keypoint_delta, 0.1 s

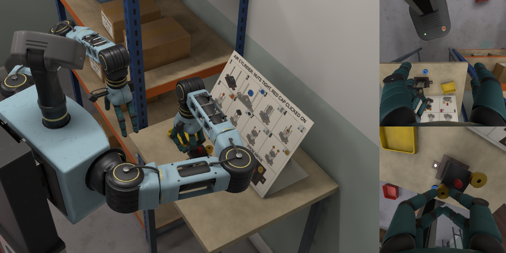R -2 1126 1080, -5 100 -7, 80 0 -59, 18, tips 19 -17 130, 19 18 131, -19 6 127, -19 -6 127. L -201 1023 1102, 0 100 0, -48 0 88, 112, tips 19 66 131, 19 -66 131, -19 -66 131, -19 66 131. Base. Camera 1255, 0 69 72, 100 -1 0

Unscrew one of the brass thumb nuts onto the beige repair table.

R503500499517499477502499516t500514495i500476490m500488494r500512494 L500500500 B500500500
